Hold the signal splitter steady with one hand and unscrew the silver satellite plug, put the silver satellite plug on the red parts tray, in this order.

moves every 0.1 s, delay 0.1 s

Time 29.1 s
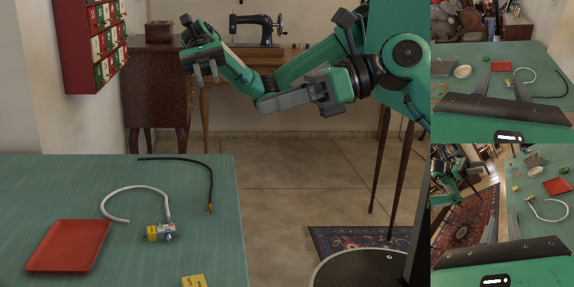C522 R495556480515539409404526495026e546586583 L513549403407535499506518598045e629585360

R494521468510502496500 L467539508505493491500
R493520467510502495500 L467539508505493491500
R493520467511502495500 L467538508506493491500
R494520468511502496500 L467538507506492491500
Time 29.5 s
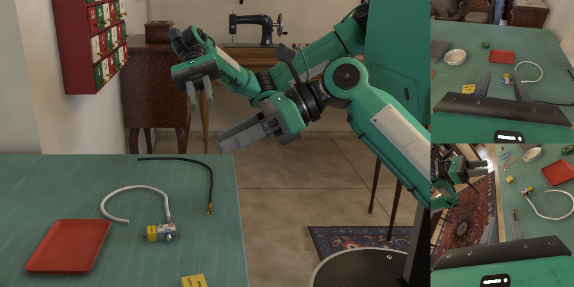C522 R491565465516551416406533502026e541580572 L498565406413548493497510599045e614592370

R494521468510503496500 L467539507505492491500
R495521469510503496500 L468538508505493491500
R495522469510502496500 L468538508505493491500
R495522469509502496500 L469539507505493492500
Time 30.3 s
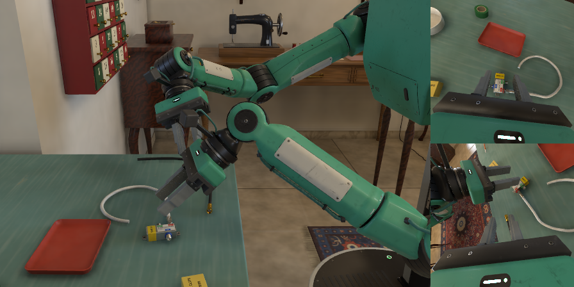C522 R487583441519568429410542515026e537571550 L473595410427567485480501598045e594596386

R503509497 L496512499
R502503500 L499505500
R501500501
hold
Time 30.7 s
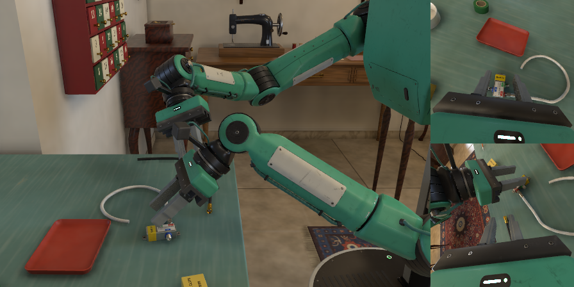C522 R487585440519568429410541515026e538572549 L471598409427567485480500598045e594597386

hold
hold
hold
L502500501
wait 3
L500504501
L498509500
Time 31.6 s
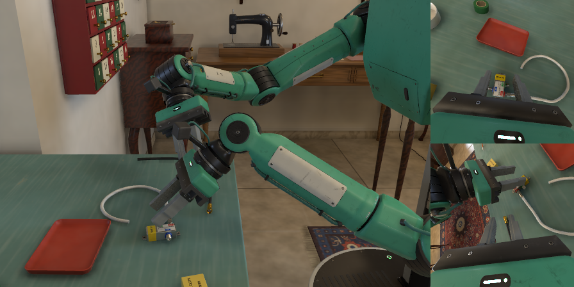C522 R487585440519568429410541515026e538572549 L471599409427567485480500598045e595597386

L496514499500499500500
L495515498
L495514498500499500500
L496510499
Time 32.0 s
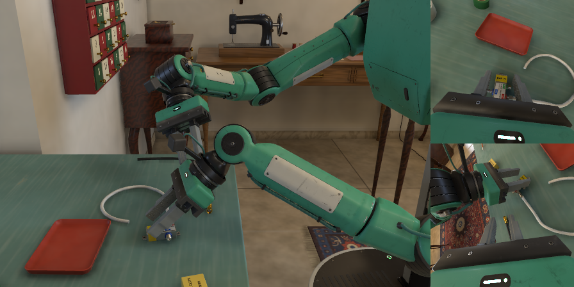C522 R487585440519568429410541515026e538572549 L469605408428567484479500598045e595598388

L497508500
L497505500
hold
hold
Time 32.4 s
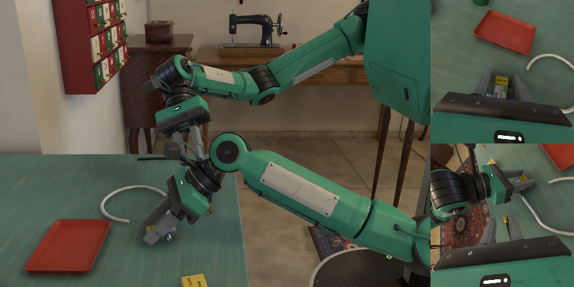C522 R487585440519568429410541515026e538572549 L467607408428567484479500598045e594598389

hold
L502500501500500500460
L501500501500500500460
L501500500500500500469
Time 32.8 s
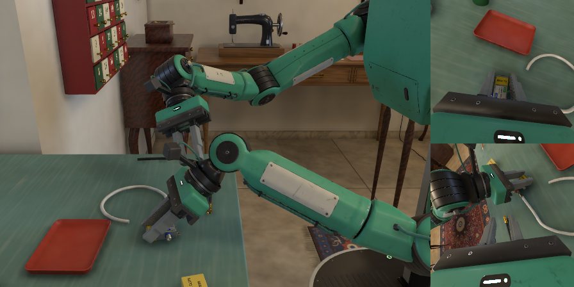C522 R487585440519568429410541515026e538572549 L467607408428567484479500598024e594598389

hold
L502498501
L502493502
L504488504502502501500
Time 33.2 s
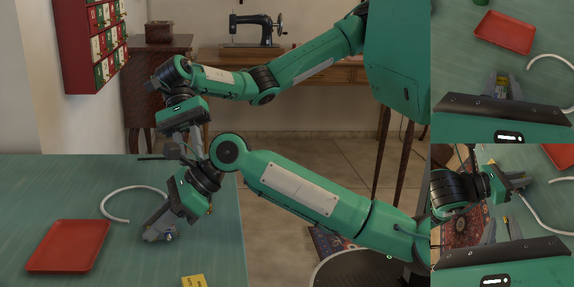C522 R487585440519568429410541515026e538572549 L467606408428567484479500598024e594598388

L507485509505506501500
L511485512507510501500
L512485514508511501500
L513485514508511501500
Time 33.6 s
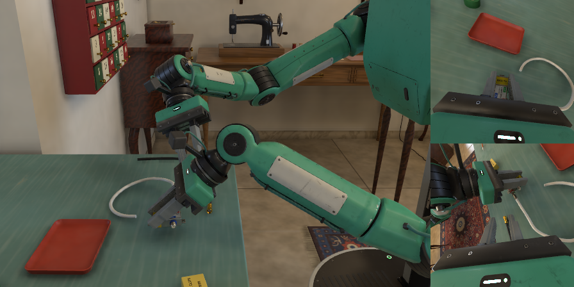C522 R487585440519568429410541515026e538572549 L471600412426567499490491599024e597597385

L512484514508511500500
L511486513508510500500
L509489510506507501500
R502500499500500499500 L507494507504505501500
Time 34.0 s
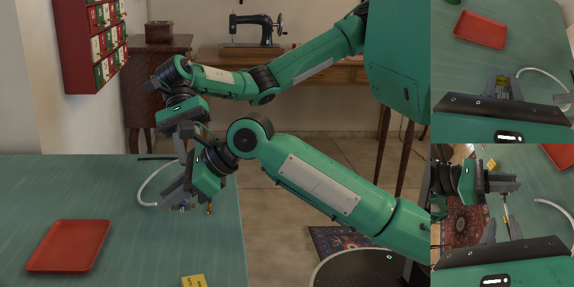C522 R487585440519568429410541515026e538572549 L475595417426566515503482598024e599596382

R502502495500500498500
R502504490500501497500
R502506486500501496500 L501500501
R502508485500501495500
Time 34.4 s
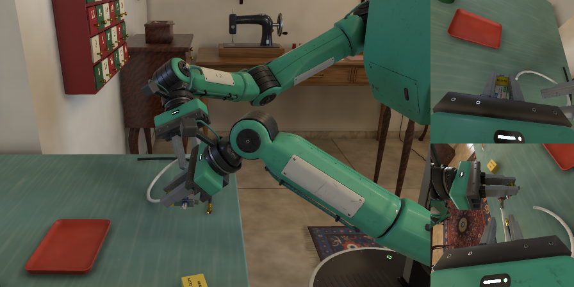C522 R487587436522567429412545516026e538571544 L476594418427565519506479598024e600596381

R504510485500501496500
R505511488
R505509492
R504506496
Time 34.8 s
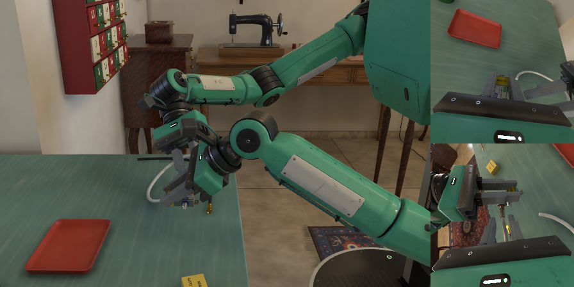C522 R488591430524566429414549516026e540570538 L476594418427565519506479598024e600596381

hold
hold
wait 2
R502499502
R502499503
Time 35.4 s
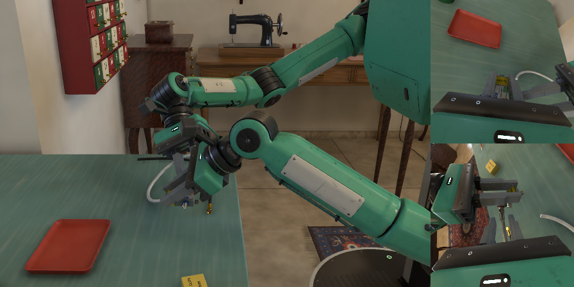C522 R488592429524566429414549517026e540570538 L476594418427565519506479598024e600596381

hold
hold
hold
R502500499500500500491
R502502496
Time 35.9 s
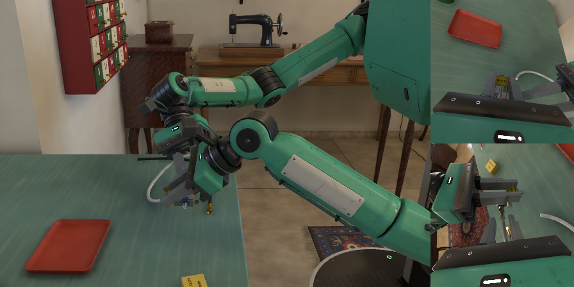C522 R488592429524566429414549517026e540570538 L476594418427565519506479598024e600596381

R502503494
R502503494
R502502495
R502501497
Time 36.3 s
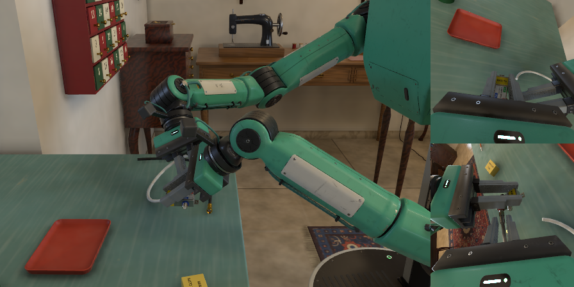C522 R488593426524566429414549516017e541569535 L476594418427565519506479598024e600596381

hold
hold
R502500502
hold
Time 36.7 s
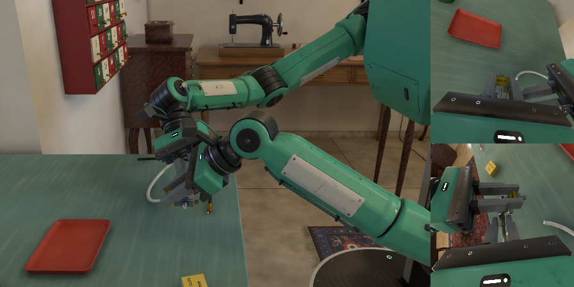C522 R488594425524566429414549516017e541569534 L476594418427565519506479598024e600596381

hold
hold
R502499502500501500483
hold
hold
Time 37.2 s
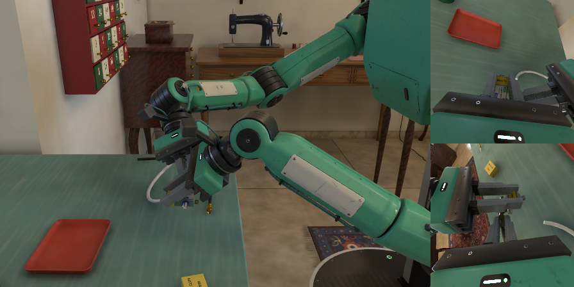C522 R488594425523566429414549517011e541569534 L476594418427565519506479598024e600595381

hold
hold
Re494480491
Re490473496
R501498503e489470496
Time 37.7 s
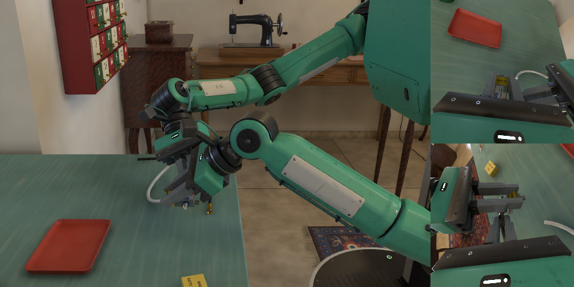C522 R489594425523566428415549517011e538566537 L476594418427566519506479598024e600596381

Re491470492
Re493471490
Re496474488
Re497475484
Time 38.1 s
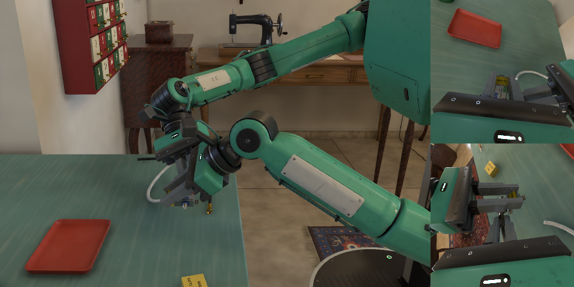C522 R489594425524566428415549517011e533555541 L476594418427565519506479598024e600596381

Re499476483
Re501479482
Re502482479
R501498502e504483477
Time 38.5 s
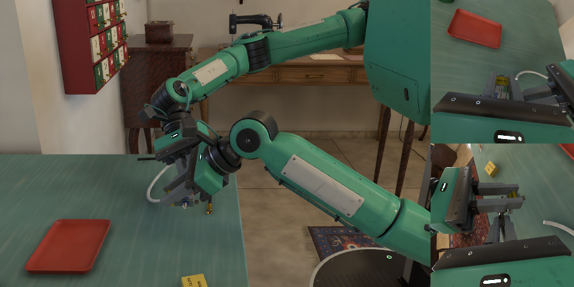C522 R489594425524566428415549517011e530544542 L476594418427565519506479598024e600596381

Re505486476
Re506490476
Re507492476
Re508492475
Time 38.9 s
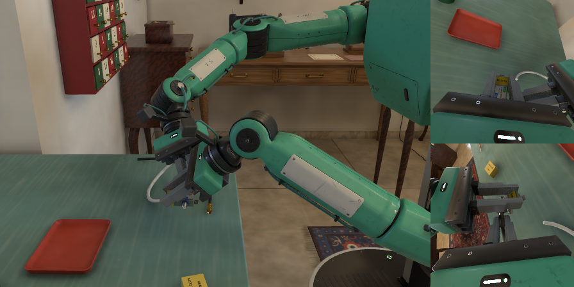C522 R488594425524566428415549517011e530533540 L476594418427565519506479598024e600596381

R502499502e508496473
Re509498474
Re508501474
R501499503500499504500e508502478 Le490499506
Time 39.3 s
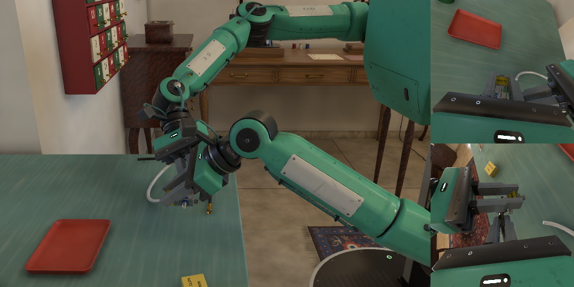C522 R489594425524566428415549517011e531524536 L476594418426565519506479598024e600596381

R501500503501497513500e505503488
R500501503502495525500e500504497
R498500503503493538500
R498500503503491545500
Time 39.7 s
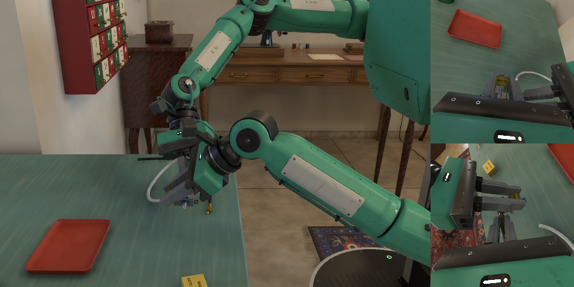C522 R488595425505572431402518511011e532514537 L476594418427565519506479598024e600596381

R498498502503489549500
R498498502503490543500
R499498501502494529500
R500498501502497517500
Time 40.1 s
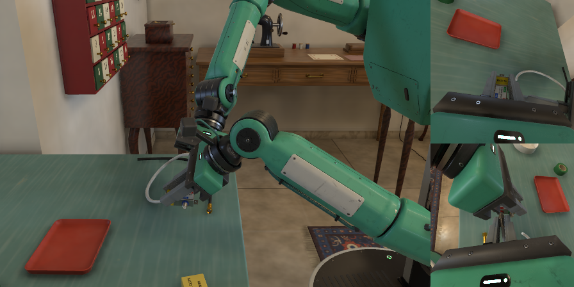C522 R487594425472568432408460498011e539497528 L476594418426565519506479598024e600596381

R500498502501498511500
R501498502501498510500
R501498501500498511500e497515494
R501498501500499511500e492519501
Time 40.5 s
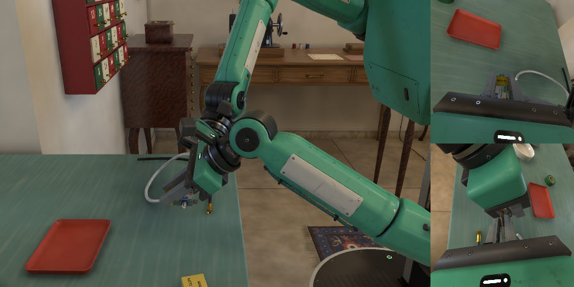C522 R487594425464564432416446494011e544493522 L475593418426565519506479598024e599596381

R500498501501499510500
R500498502501498510500e491520502
R500498502501498513500e491520502
R499498502501496525500e490524501
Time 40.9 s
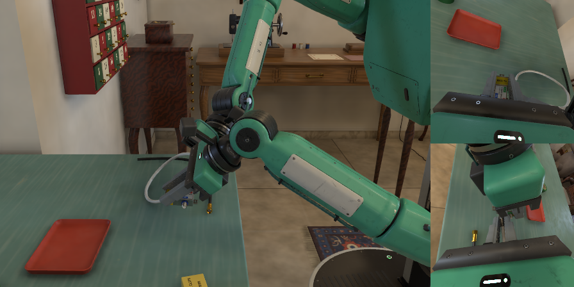C522 R487594425456559432426434490011e544493522 L475593418426565519506478597024e599596381

R499497502502492538500e488531500
R499498502502492538500e485537504
R500498502502495529500e483538509
R500499502501498517500
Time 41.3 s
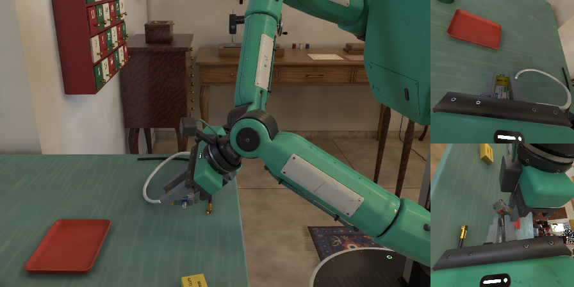C522 R486593425441535428467407482011e541501523 L475594418426565519506479598024e599596381

hold
R501499502
hold
hold
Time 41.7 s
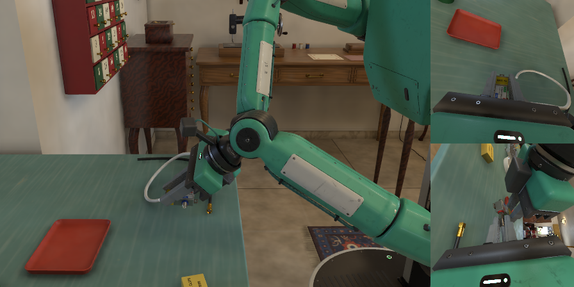C522 R486593425439532427473406481011e540502523 L476594418426565519506479598024e600596381

R501500502500500500500
hold
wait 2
R501500502500501500510
R501500502500501500508
